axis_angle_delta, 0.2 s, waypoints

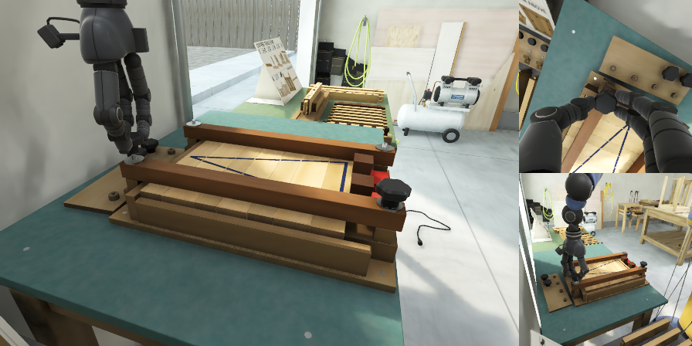R 839 53 141, 0 1 -100, 63 -78 -1, 30, tips 0 -27 176, 15 25 178, -15 26 178. Base. Camera 416 316 310, 49 -74 -46, -83 -55 1

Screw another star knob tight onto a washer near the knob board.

position: 0.0 -0.1 -0.3; gripper: 1.5; thumb: 0.0 1.3 -0.4; index: 0.0 -1.0 -0.3; middle: 0.0 -1.1 -0.3
base: 0.0 0.0 0.0
